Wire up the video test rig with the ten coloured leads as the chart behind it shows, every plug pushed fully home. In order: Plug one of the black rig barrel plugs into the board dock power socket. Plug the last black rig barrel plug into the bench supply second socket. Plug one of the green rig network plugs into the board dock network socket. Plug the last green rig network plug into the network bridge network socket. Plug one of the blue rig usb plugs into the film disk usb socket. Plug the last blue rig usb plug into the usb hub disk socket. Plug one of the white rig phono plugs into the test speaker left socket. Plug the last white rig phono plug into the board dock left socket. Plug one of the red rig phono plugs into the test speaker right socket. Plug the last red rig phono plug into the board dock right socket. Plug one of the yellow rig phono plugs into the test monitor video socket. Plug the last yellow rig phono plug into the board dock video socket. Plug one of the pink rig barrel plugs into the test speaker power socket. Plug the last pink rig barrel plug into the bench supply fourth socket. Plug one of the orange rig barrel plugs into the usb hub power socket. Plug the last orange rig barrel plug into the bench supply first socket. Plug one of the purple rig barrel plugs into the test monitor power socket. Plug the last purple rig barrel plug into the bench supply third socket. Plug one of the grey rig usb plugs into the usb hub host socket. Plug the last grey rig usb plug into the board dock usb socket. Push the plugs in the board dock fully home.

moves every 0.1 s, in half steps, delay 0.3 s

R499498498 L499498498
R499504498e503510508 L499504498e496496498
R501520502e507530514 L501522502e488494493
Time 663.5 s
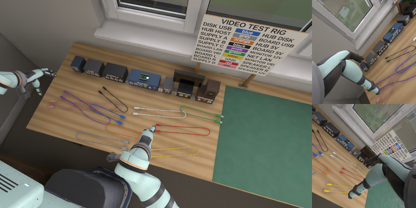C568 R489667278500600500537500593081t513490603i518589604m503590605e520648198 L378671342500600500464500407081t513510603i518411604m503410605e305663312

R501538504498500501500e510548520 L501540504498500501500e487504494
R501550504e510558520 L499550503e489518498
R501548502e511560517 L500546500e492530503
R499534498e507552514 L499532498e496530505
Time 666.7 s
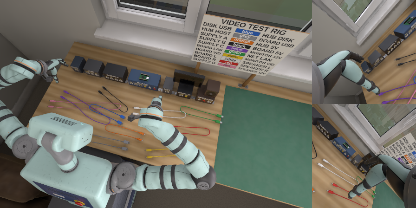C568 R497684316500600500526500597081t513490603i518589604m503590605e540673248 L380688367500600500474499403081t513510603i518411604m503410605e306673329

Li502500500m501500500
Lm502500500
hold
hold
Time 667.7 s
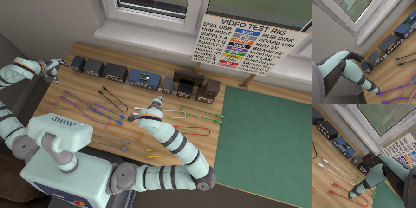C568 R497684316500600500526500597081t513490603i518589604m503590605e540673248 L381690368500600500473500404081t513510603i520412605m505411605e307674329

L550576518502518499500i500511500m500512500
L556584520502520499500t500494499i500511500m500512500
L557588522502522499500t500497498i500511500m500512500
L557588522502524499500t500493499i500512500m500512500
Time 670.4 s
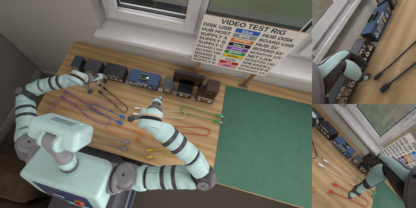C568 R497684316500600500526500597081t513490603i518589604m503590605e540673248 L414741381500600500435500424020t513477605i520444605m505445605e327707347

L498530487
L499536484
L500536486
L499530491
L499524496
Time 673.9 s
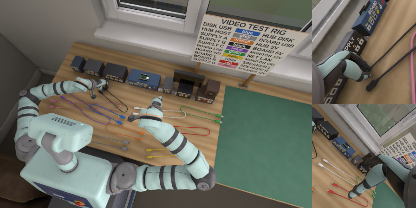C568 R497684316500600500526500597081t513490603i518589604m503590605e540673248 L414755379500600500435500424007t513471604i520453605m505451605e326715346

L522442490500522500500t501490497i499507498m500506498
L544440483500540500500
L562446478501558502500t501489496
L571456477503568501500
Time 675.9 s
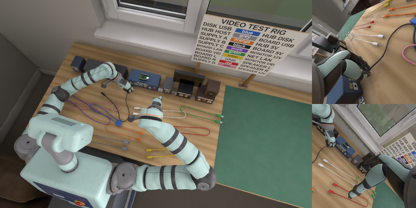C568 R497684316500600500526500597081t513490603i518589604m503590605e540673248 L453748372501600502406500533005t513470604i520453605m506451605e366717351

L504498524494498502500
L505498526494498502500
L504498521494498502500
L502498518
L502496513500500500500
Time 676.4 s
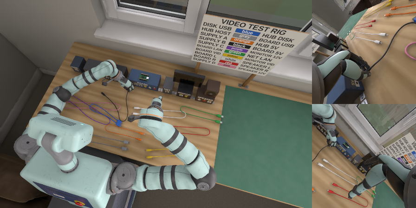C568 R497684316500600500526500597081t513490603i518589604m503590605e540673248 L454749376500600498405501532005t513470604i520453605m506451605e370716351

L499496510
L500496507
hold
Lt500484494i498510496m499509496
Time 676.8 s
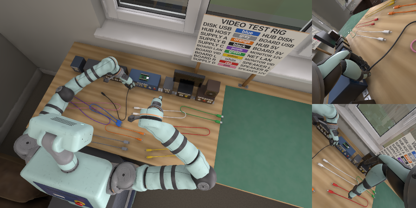C568 R497684316500600500526500597081t513490603i518589604m503590605e540673248 L455749380499600496405501532005t513470604i520453605m506451605e374714350

hold
hold
L494500506
L494500509
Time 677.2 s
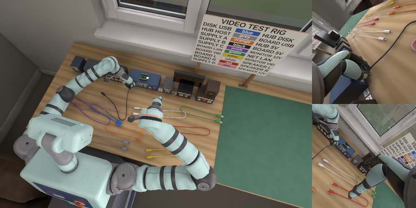C568 R497684316500600500526500597081t513490603i518589604m503590605e540673248 L455749380499600496405501532005t514469604i521453606m506451605e375714350

L495496508
L497492509
L495496510
L493502512t498485494m499510495
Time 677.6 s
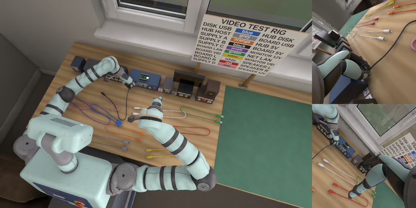C568 R497684316500600500526500597081t513490603i518589604m503590605e540673248 L455748380499600496405501532005t514469604i521452606m506451606e375714350

L496502512
L500500512t500484493i497510496m499509495
L498498508
L493498504
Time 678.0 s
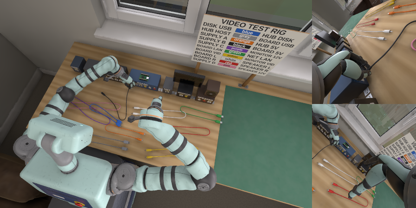C568 R497684316500600500526500597081t513490603i518589604m503590605e540673248 L455748380499600496405501533005t515468604i522451606m506450606e376714350

hold
hold
hold
hold
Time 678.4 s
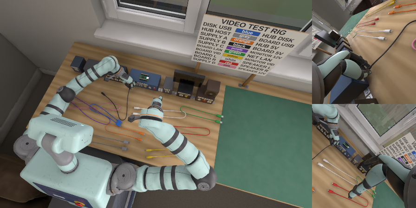C568 R497684316500600500526500597081t513490603i518589604m503590605e540673248 L455749380499600496405501533005t516467603i522450606m505450606e376714350

hold
L494498506
hold
Lt499487494m499511495
hold
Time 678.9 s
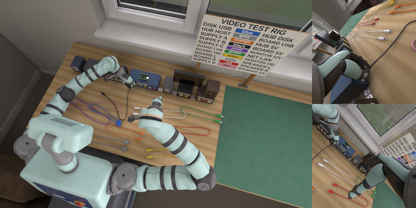C568 R497684316500600500526500597081t513490603i518589604m503590605e540673248 L455748380499600496405501533005t516467603i522450606m505450606e375714350

hold
L492500503
hold
L495502503
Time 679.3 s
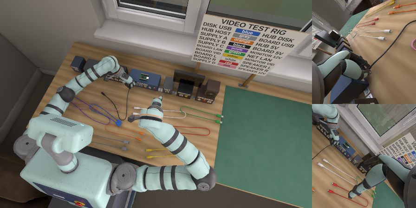C568 R497684316500600500526500597081t513490603i518589604m503590605e540673248 L455748380499600496405501533005t516467603i522450606m505450606e375714350

L497502507
L498496508
L497490509
L492496510
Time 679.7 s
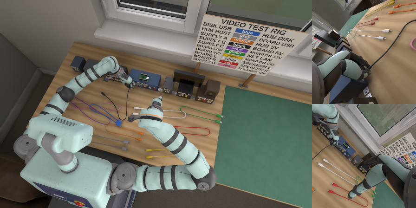C568 R497684316500600500526500597081t513490603i518589604m503590605e540673248 L454749380499600496405501532004t516467603i522450606m505450606e375714350

L492502513
L496502512t497487495i496513495m500510495
L501500509
L497498507
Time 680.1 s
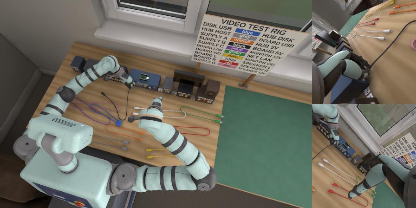C568 R497684316500600500526500597081t513490603i518589604m503590605e540673248 L454749381500600496405501533004t517467603i522450606m505450606e376714350

L492498505
L492498505t497487495
hold
hold
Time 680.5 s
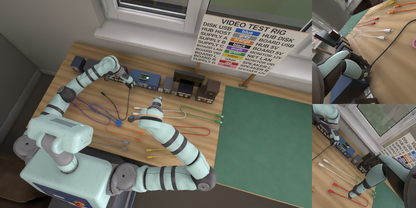C568 R497684316500600500526500597081t513490603i518589604m503590605e540673248 L455749381499600496405501533004t518466603i522449606m505450605e376714350

hold
hold
hold
hold
Lt498493497i498507498m500504498
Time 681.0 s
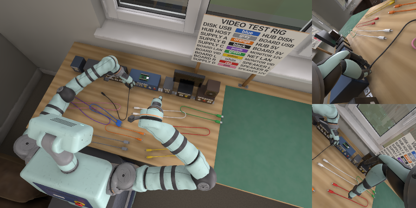C568 R497684316500600500526500597081t513490603i518589604m503590605e540673248 L455749381499600496405501532004t518466603i522449606m505451605e376714350

Lt501500500i500501500m500501500
Lt500501500i500499500m500499500
Lt499502500i500499500m500499500
Lt498502500i499499499m500497500
Lt499503500i499499499m500497500
Lt499503500i499498499
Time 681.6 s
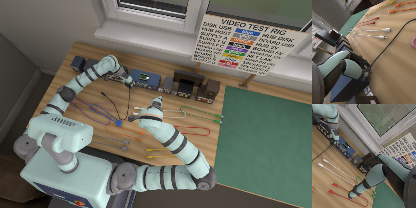C568 R497684317500600500526500597081t513490603i518589604m503590605e540673248 L454749382499600496405501532007t519468603i523446607m505449606e376714350

hold
L497498492506500498500t497503501i499499500
L498500482518500495500t496503501i499501500
L497500481520500494500t496503501i499502500
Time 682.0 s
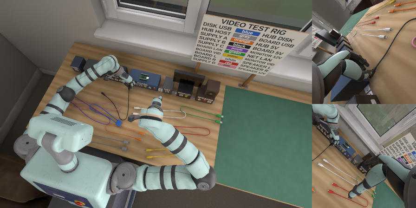C568 R497684316500600500526500597081t513490603i518589604m503590605e540673248 L454749382499600497405500532013t518471603i522444606m505447606e376714350

L497496488
Lt498502500
hold
hold
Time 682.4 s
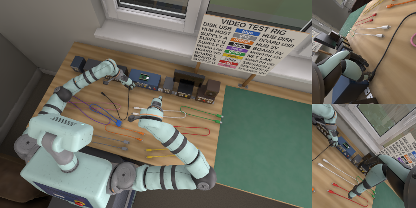C568 R497684316500600500526500597081t513490603i518589604m503590605e540673248 L454749379502600507405499532015t514473604i521445606m505446606e370716351

Lt500496500i499507499m500506499
hold
Li500506500m500505500
Lt500496500i500505500m500504500
Lt500496500i500505500m500504500
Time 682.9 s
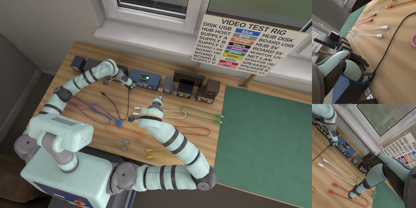C568 R497684316500600500526500597081t513490603i518589604m503590605e540673248 L455749379502600507405500532015t513474604i520447606m505447605e370716351

Li500506500m500505500
Lt500496500m500504500
Lt500496500m500503500
Lt499496500
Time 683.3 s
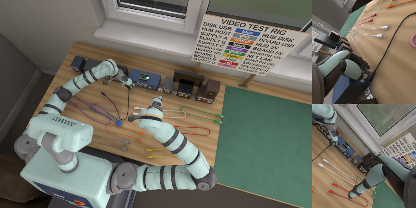C568 R497684316500600500526500597081t513490603i518589604m503590605e540673248 L455749379502600507405500532001t513469604i520455606m505455605e370716351

L494494499t500497499i499502499m500502499
L494492502t501491497i498505498m499505498
L498494504
L500496507t500497499i499502499m500502499
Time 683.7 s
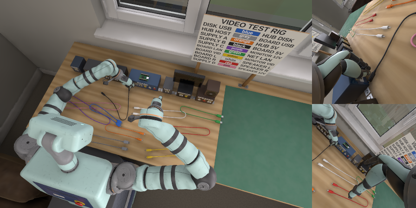C568 R497684316500600500526500597081t513490603i518589604m503590605e540673248 L455749379502600507405500532000t513466605i520458606m505458605e370716351

L500496507
L499496506i500502499
L495498503502500499500
L496496501
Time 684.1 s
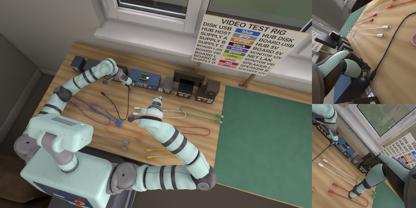C568 R497684316500600500526500597081t513490603i518589604m503590605e540673248 L454749381502600507405500532000t513465604i520458605m505459605e371716351

L499492498
L503494498
L503500498
L502502499
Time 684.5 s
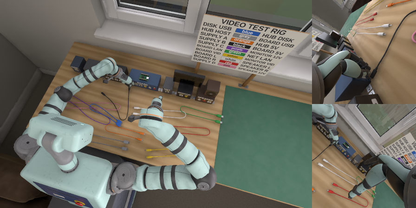C568 R497684316500600500526500597081t513490603i518589604m503590605e540673248 L454748382502600508405500532000t513465604i520459605m505459605e371715351

L496502501
L494500502
L494494502
L496492498
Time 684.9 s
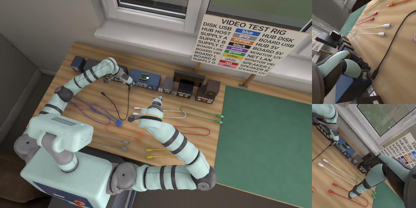C568 R497684316500600500526500597081t513490603i518589604m503590605e540673248 L455749382502600508405500532000t513465604i520459605m505459605e372716350

L496496491
L497500488
L497498492
hold
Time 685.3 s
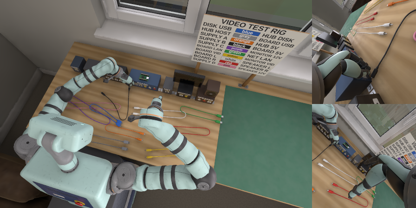C568 R497684316500600500526500597081t513490603i518589604m503590605e540673248 L455749382502600508405500532000t513465604i520459605m505459605e371716350

hold
Lt500498499i499500500m500500499
Lt500503500i500495501m500494501
Lt500509500i500489500m500488500
Lt500511500i501490500m500487500
Li500490500m500491500
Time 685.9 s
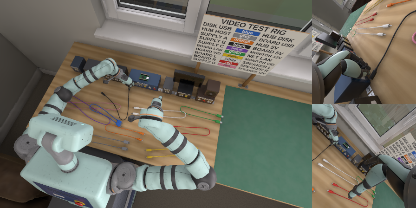C568 R497684316500600500526500597081t513490603i518589604m503590605e540673248 L455749381502600508405500532000t513465604i520458605m506458605e371716350

hold
hold
hold
L497486495
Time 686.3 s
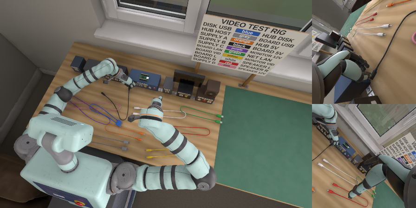C568 R497684316500600500526500597081t513490603i518589604m503590605e540673248 L455749381502600508405500532017t513475604i520447605m506445605e371716350

L497468492
L498454482499498498500
L503448467497494499500
L505450461497492502500
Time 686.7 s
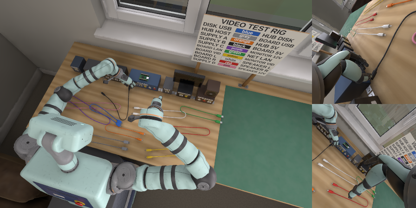C568 R497684316500600500526500597081t513490603i518589604m503590605e540673248 L455747381502600508405500532019t513476604i520445606m506445605e370715351

L505460463498492501500
L502472475
hold
L498496497498500501500
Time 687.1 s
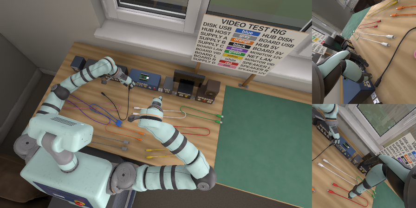C568 R497684316500600500526500597081t513490603i518589604m503590605e540673248 L456737374502600506404500528019t513476604i520445606m506445605e368710352

hold
hold
hold
hold
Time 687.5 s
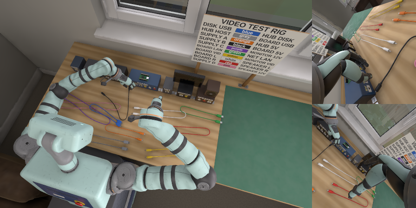C568 R497684316500600500526500597081t513490603i518589604m503590605e540673248 L456735372501600506404500526019t513476604i520445606m506445605e368709352

hold
L497504509497492499500
L497512521496484501500
L495518529496478501500
L494520530494474499500
L494518528496476501500
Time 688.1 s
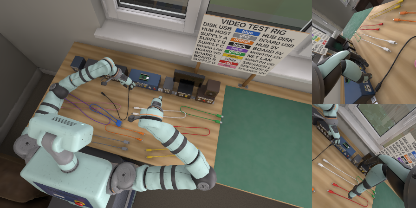C568 R497684316500600500526500597081t513490603i518589604m503590605e540673248 L456736374501600504403500522019t513476604i520445606m506445605e368710352

L494514520497482499500
L497506509
hold
hold
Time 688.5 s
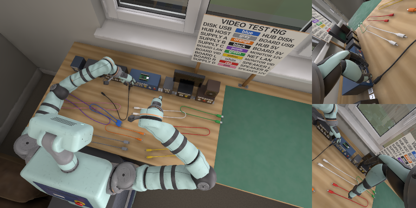C568 R497684316500600500526500597081t513490603i518589604m503590605e540673248 L455741380500600500400500505019t513476604i520445606m506445605e368711352

hold
hold
L497496499
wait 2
L493512497
L490526495
L487534494
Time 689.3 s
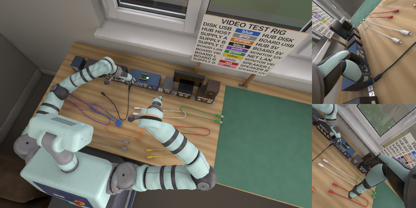C568 R497684316500600500526500597081t513490603i518589604m503590605e540673248 L455742381501600500400501503019t513476604i520445606m506445605e368712352

L486536497
L491532497
L495528496
L496520498
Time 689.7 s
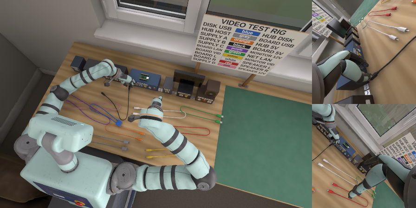C568 R497684316500600500526500597081t513490603i518589604m503590605e540673248 L454748380501600500400501503019t513476604i520445606m506445605e365717351

L497514499
hold
hold
hold
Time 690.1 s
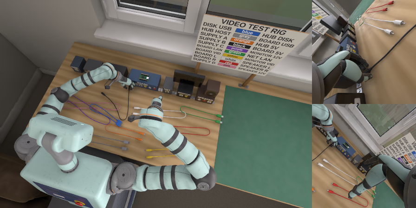C568 R497684316500600500526500597081t513490603i518589604m503590605e540673248 L453754380501600500400501503019t513476604i520445606m506445605e365720351

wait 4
L498498497
hold
L498498497
hold
Lt500501500i500499499
hold
Lt500498501i500503500m500502500
Lt500496500m500505500
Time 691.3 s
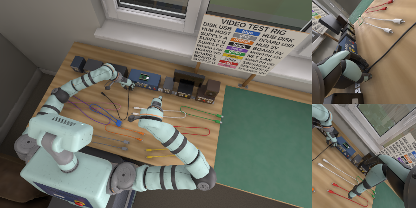C568 R497684316500600500526500597081t513490603i518589604m503590605e540673248 L453755380501600500400501503019t513476604i520445605m506445605e365720350

Lt500496500
Lt500494500i500505500m500505500
Li500505500m500505500
Lt500495500i500505500m500505500
Lt500497500i500505500m500501500
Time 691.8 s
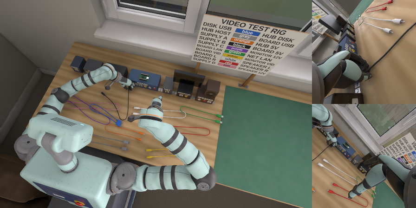C568 R497684316500600500526500597081t513490603i518589604m503590605e540673248 L453755380501600500400500503013t512474605i520448605m506450605e365720351

Lt500499499i500505500
Li500505500m500499499
Lt501492498i499502499m500504499
Lt501484495i498504497m499507497
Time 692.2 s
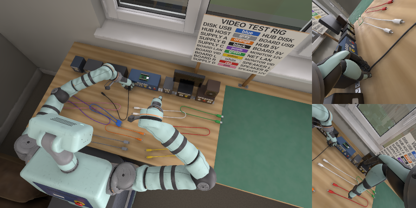C568 R497684316500600500526500597081t513490603i518589604m503590605e540673248 L453755380500600500400500503008t512473605i520453606m506451606e365720351

Lt502478492i498507496m499510496
L498496497t503478492i498509496
L497488488m499510495
L497476478t502480492
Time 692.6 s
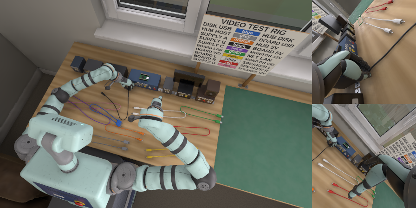C568 R497684316500600500526500597081t513490603i518589604m503590605e540673248 L453755380501600500400501503006t512471604i520454605m505452605e365720350

L498458482500502500500t502480492
L497442488500508500500
L494442480502524499500
L495454470502538499500
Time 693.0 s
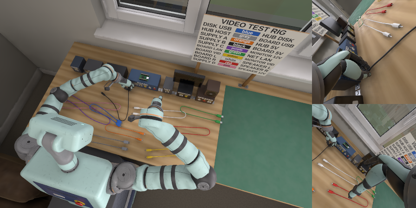C568 R497684316500600500526500597081t513490603i518589604m503590605e540673248 L453750377501600500400501503005t513470604i520454605m505452606e363718351

L496490472503538501500
L498522482502528499500
L501532497500514500500
L501528509
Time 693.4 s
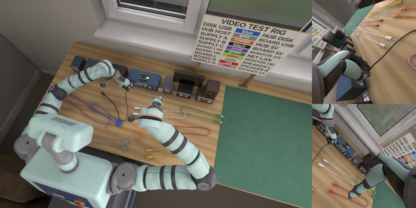C568 R497684316500600500526500597081t513490603i518589604m503590605e540673248 L452742372501600502404500526005t513470604i520454605m505452605e365714352

L500514507500502500500
L498502501
hold
hold
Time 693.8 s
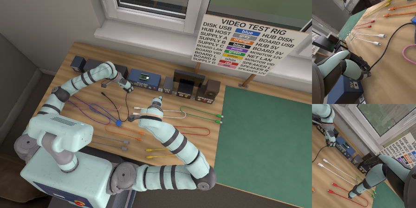C568 R497684316500600500526500597081t513490603i518589604m503590605e540673248 L453749373501600502406501533005t513470604i520454605m505452605e367718351

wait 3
L502496513496500501500
L506498527492502503500
L506498524494502502500
L505498518
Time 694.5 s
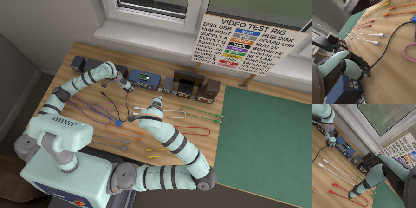C568 R497684316500600500526500597081t513490603i518589604m503590605e540673248 L453749373501600502406501533005t513470604i520454605m505452606e368717351

L502496513500500500500
L499496510
L499496506
hold
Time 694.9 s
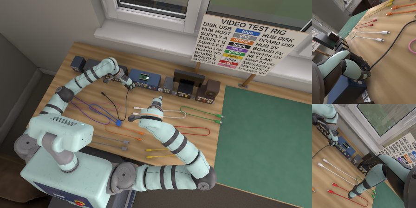C568 R497684316500600500526500597081t513490603i518589604m503590605e540673248 L455749379500600497406501534005t513470604i520454605m505452606e374715350

hold
L496496505
L497496509
L498496511
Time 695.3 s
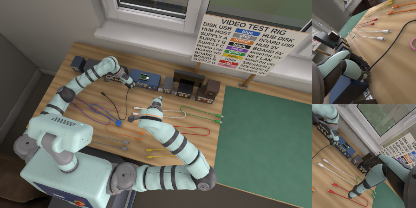C568 R497684316500600500526500597081t513490603i518589604m503590605e540673248 L455749380500600497406501534005t513470604i520454605m505452606e375715350

L498498511
L496498512
L493498512
L495496510
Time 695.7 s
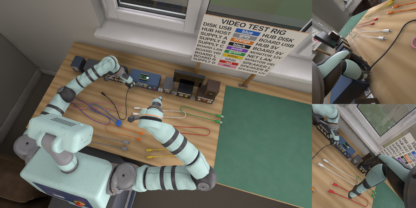C568 R497684316500600500526500597081t513490603i518589604m503590605e540673248 L455749381500600497406501534005t514470604i521453606m505452606e377714349

L498494508
L501498509
L501500509
L498502508
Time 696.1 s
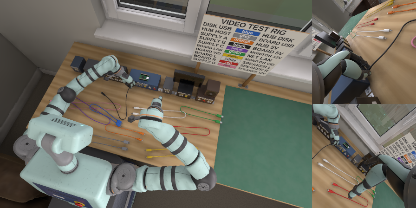C568 R497684316500600500526500597081t513490603i518589604m503590605e540673248 L455748381500600497406501535005t515469604i521452606m505451606e377714349

L495504510
L494500513
hold
L493494500
